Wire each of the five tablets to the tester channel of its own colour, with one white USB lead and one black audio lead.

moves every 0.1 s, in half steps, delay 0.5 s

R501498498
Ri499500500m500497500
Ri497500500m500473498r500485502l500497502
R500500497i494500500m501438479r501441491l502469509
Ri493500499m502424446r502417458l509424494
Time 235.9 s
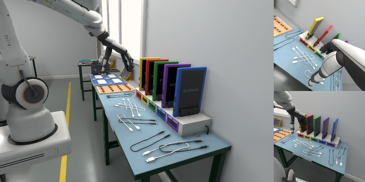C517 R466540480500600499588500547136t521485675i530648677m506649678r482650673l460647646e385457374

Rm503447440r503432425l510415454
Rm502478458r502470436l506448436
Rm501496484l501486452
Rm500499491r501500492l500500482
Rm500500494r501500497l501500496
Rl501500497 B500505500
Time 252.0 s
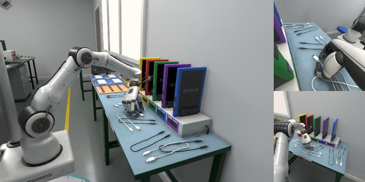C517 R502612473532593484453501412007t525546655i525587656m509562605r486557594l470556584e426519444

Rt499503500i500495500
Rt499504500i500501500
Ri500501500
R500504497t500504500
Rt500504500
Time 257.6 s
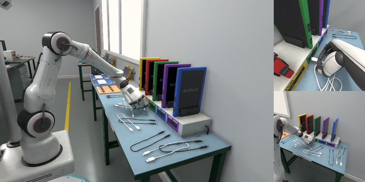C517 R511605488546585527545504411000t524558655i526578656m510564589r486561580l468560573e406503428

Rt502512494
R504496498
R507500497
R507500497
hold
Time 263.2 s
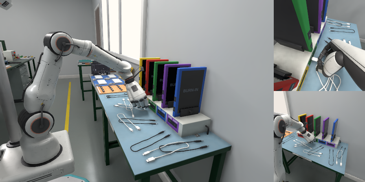C517 R512603489533587536533526409000t523559654i526578657m510564589r486561580l469559572e409503426

R505498503t501503499i501497499
R500498503t500499500i500501500
R499498502t500498500i500502500
R497498500t500497500i500502500
R494498498t500496500i500503500
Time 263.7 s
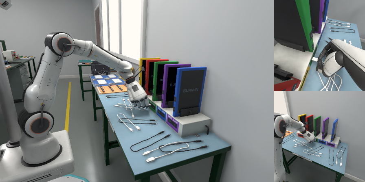C517 R513603490533587536532526409000t523559654i526579657m510564589r486561579l468559572e410503427

R492490494t500492500i499506500m500499505r500499502l501498503
R489482488t501496500i500502500m500499508r500499505l501498505
R478472472497500500500t501493500i499504500m499499508r500498505
R468470455494498501500i500501500m499500508r500498509l501499507
R480476432492496501500m500500503r500500506
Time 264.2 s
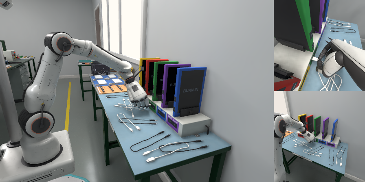C517 R513603490533587537533526409000t523557655i526581657m510564589r486561579l468559572e409503426

R497486410490496503500m500500503r500501505l500500504
R513494402489496505500m500500503r500500503l501500502
R520498402488494504500l501500502
R523502401486494502500m500500503r500499502
R524502400486494502500r500499502l500499502
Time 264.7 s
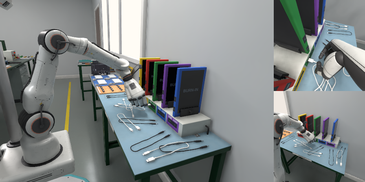C517 R508597483533588535535523409005t524548655i525586657m509563600r486558588l469556580e402499419

R526502401486496502500m500500502
R525502402487496501500
R525502402487494501500
R525502402487494501500m500500501
R525504402486496500500
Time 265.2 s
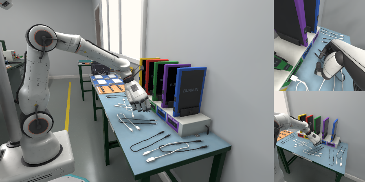C517 R512597454527592527540515410006t524547655i525586657m509562604r486558593l470556584e398497410

R522506406486496500500
R517512427488496499500
R512518448490496500500
R507514473
hold
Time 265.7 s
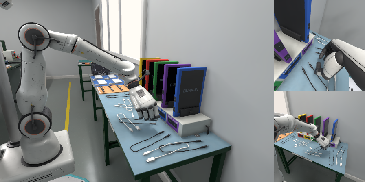C517 R519598430524595519545507411006t524547655i525586657m509562605r486557594l469555585e396497406

hold
hold
hold
hold
R500500500
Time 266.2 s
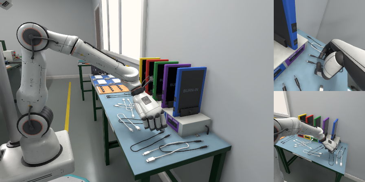C517 R522601415523596513548501412006t524547655i525586657m509562606r486557594l469555585e398497405

hold
hold
R500498500
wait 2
R511514508
R523528516
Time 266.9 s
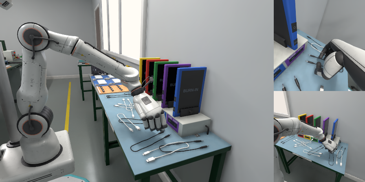C517 R522601415523596513548500412006t524547655i525586657m509562606r486557594l469555585e398497405

R518538513
R505538503500498500500
R498532499
R498520499
R498510499
R498502499
hold
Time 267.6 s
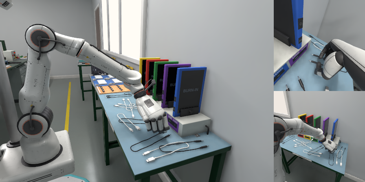C517 R526607418523597512548500412006t524547655i525586657m509562606r486557594l469555585e405498408

hold
hold
hold
R498500499
R498504499
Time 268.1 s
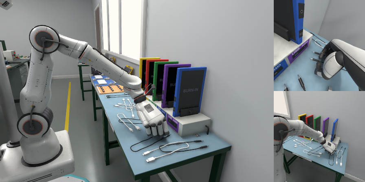C517 R526612417523597513549500413006t524547655i525586657m509562606r486557594l469555585e406498408

R498504499
R498504499t500503500i500496499
Rt500505500i500494500
hold
Rt500503500i500495500
R500502500t501503500i501495500
Ri501495500
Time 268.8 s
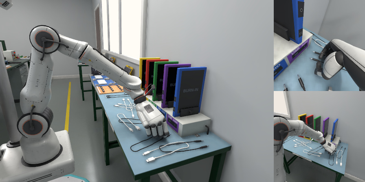C517 R526612417523597513549500413005t524548655i525585657m509562606r486557594l469555585e406499408

R500504500t500503500i500495500
Rt500504500i500496500
Rt500501500i500498499
Rt501505497i501495496m500500497r500500497l501501497
R498502499t501506497i502493496m500499495r500500496l501501496
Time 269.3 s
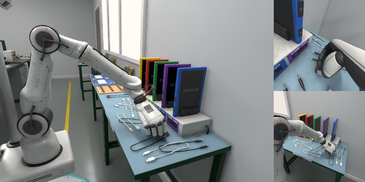C517 R526612417523597513548500413000t525554654i527577657m509562605r486557594l469555585e406499408

R498502499t501505498i501495497r500500496
Rt500506498i501494497m500500495r500500496l501501496
Rt500507497i501493496m500500495r500500496
Ri501492496r500501496l500501497
Rt501508497m500500496r500501496l500501497
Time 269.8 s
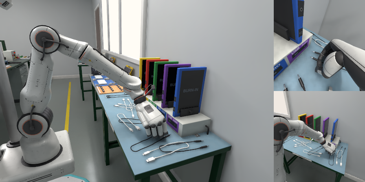C517 R526613417523597513549500413000t525554654i527575656m509562603r486557591l470556582e406499408

Rt501509496i502491495m500501496l500501497
R500496500r499501497l500501497
R500484500t501510496i502490495m500501497r499501497
R498468503502502501500m500501497r500502498l500501498
R489452522504504501500t500506498i501493497m500501497r500502498l500501498
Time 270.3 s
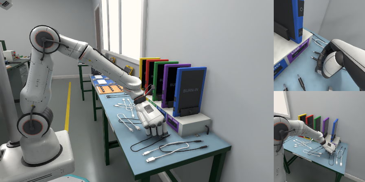C517 R526613417523597513549500413000t525555654i526575656m509562596r486558585l470557577e406499408

R482444543504504501500t501505498i501496498r500502498
R474456568504506501500i501495497
R467476585506506502500t501507496i501494496
R464492597506506502500t501508496i501493496
R464498597506506502500t501509495i502492495
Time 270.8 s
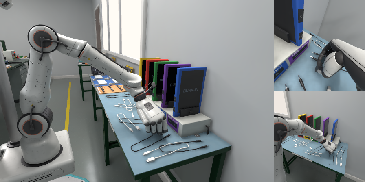C517 R524605421523596514547502412000t525555655i527574657m509564590r486560581l469559573e403498407

R462502596508504503500t501510495i502491495
R462502596508504503500t501511494i502489494
R465504598508506503500
R472506598508506503500
R487514591508504503500
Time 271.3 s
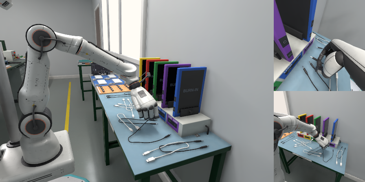C517 R516600442524596516541505409000t525555655i527574657m509564589r486561580l469559572e401498411

R505518577508504503500
R519520550
R523516526504500501500
R517508507
R507500500
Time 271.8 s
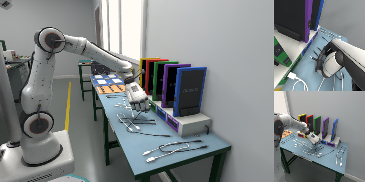C517 R509602468523595520536511407000t525555655i528574657m509564589r486561580l469559572e406500420

Rt501508496i501493495m500501499r499501499
Rt501505498i500496497
hold
Ri500495497
hold
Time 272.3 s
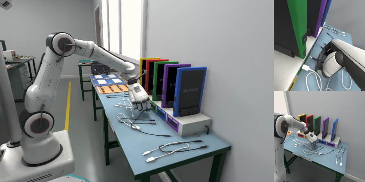C517 R513605475523595522535513407000t525555655i528574657m509564589r486561580l469559572e411503425

R501500498
R506504499
R507506500
R507502500
R506498502
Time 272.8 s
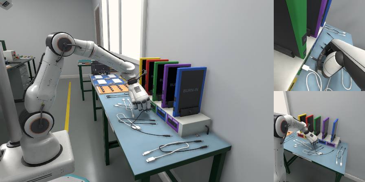C517 R513605476523595522535514407000t524555655i527574657m509565589r485561580l469560572e411503425

hold
R502496501t501505497
R502494501t501506496i501494496
R502492501t502508496i502492496
R502492501t502509495i502491495
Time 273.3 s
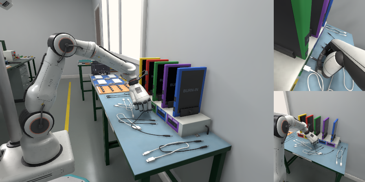C517 R514606476523595522535514407000t524555655i527574657m509565589r485561580l469560572e412504426

R502492501t502510495i502490495
R499494502t502511494i502489493
R500494500t501508496i501493496r500500499
R501492498t501506497
R501490498t501508496
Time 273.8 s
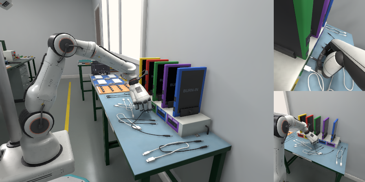C517 R515606476523595522535514407000t525555655i527574657m509565589r485561580l469560572e412504426

R502490497t501507497i501494496
Rt501505498i501495497
R501496498t501506497i501494496
Rt501507497i501493496
Rt502508496i502492495
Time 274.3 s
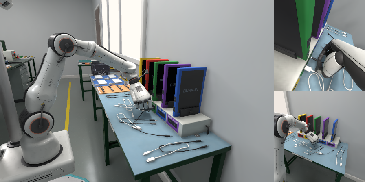C517 R515604476523595522535514407000t524555655i527574657m509565589r485561579l469560572e412504426

Rt502509495i502491494
R503498500t503516491i503485490m500499502r500500501l501499501
R506496502t504524486i505477484
R508496503t504525485m500500501
R508498503t504526485i505476483m500500499r500500499l500501500
R508498503
R509496504
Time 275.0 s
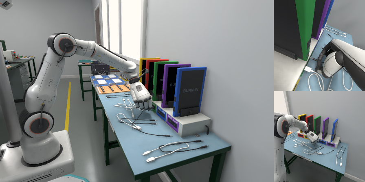C517 R515604476523595522535514407000t524555655i527574657m509565589r485561579l469559572e412504426

R512496504
R514496505
R515496506
R513496506
R515496506
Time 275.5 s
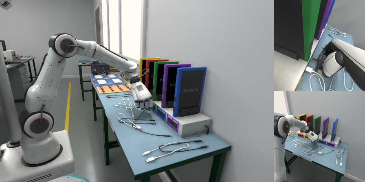C517 R517603477523595522535514407000t524556655i526575657m510564589r486561580l468560572e414504427

hold
hold
hold
R509496504t502514493i503486492
R503496502t500501500i500499500
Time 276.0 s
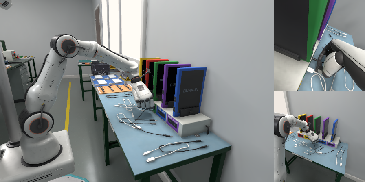C517 R518603477522595522534514407000t524556655i526575657m510564589r486561580l468560572e415505428

R502496501t500499500i500501500
R498498499t500498500i500502500
R497498498t500497500i500502500
R493498495t500496500i500503500
R490490493t500494499i499508499m500499506r500499502l501497503
R489482492t501500499i500503499m500499508r500497509l500498504
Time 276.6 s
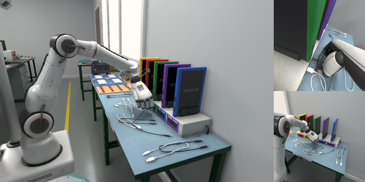C517 R518603477523595523535514407000t524556655i526576657m510564589r486561580l468560572e414505427

R480478491499508502500t501496500i499506500m499500508r500499507l501497508
R468478490497516500500t501492500i499509500m499499509r500499504l501500505
R464480492497524500500t500491500r500500503l501500502
R467488494497532500500t500494500m500499505l501500502
R469492495494536501500m500500503r500500503
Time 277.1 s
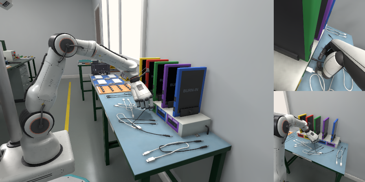C517 R516601477523595523535514407001t524550655i526582657m510563594r486559583l469557575e412504426

R468496497494536501500r500500503l500500502
R468496497494536501500r500500503l500500502
R467500499495536504500l500500502
R468500500495534504500r500499502
R468502500495536504500l501499501
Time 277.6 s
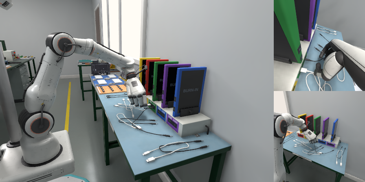C517 R508597474527595514512511401013t524542655i525591657m509561604r486558590l469556581e411504428

R468504500496536502500l501499501
R468504500498536503500
R467504501497536505500
R468506500497536505500
R470510501497536505500
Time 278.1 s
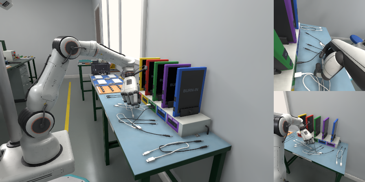C517 R498597474529596499475506403014t524541655i525592657m509561605r486557594l470556584e415508434

R473510500497534505500
R481514499498528503500
R490514498499522502500
R495508497500512503500
hold
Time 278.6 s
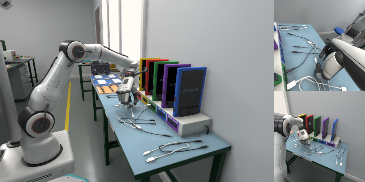C517 R489598474523596487445502417014t524541655i525592657m509561605r486557594l470555584e420512439

hold
hold
R498498499
hold
R497498498
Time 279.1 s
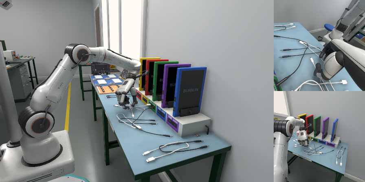C517 R487601474520597483434500425014t524541655i525592657m509561605r486557594l470555584e423515441

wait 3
R515512489500502500500
R528526481500504500500
R520540485500506500500
R505540493
R498532499
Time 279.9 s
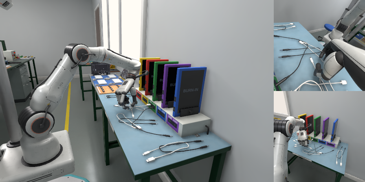C517 R487601474520597483434500425014t524541655i525592657m509561605r486557594l470555584e423515441

R498520499503500500500
hold
R500500497
hold
hold
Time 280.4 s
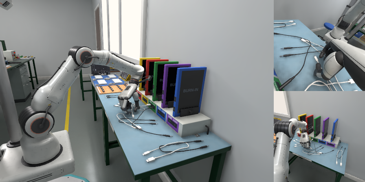C517 R491611471519596482432500427014t524541655i525592657m509561605r486557594l470555584e427518442

R501500498
R501502498
R500504497
R500504497
Rt500505500i500495500
hold
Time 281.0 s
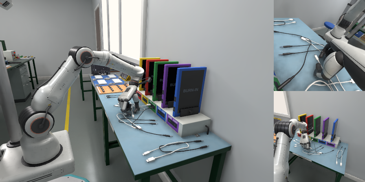C517 R491612471519597483432500427014t524541655i525592657m509561605r486557594l470555584e427518442

Ri500495500
R498504499t500502500i501495500
Rt500502500
R500502497i500495500
Rt499503500i500496500
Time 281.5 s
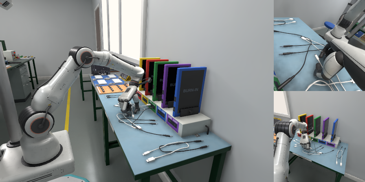C517 R491612471519597483432500427010t525544655i525590656m509561605r486557594l470555584e427518442

Rt499503500i500495500
Rt500504500
R497504498t500504500i501495500
Ri501495500
Rt500504500
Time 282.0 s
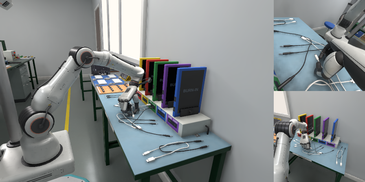C517 R491612471519597483432500427004t525547654i526583656m509561605r486557594l470555584e427518442

R500502497i500495500
Rt499504500i499501500
Rt499504500
hold
R497504498t500504501
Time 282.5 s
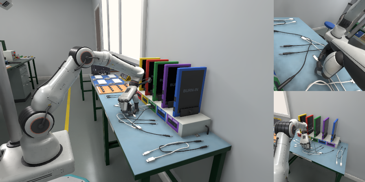C517 R491612471519597483432501427000t525551654i527578657m509561605r486557594l470555584e427518442

hold
Rt500503501
Rt500503500
Rt500503500
R496502495t500503500
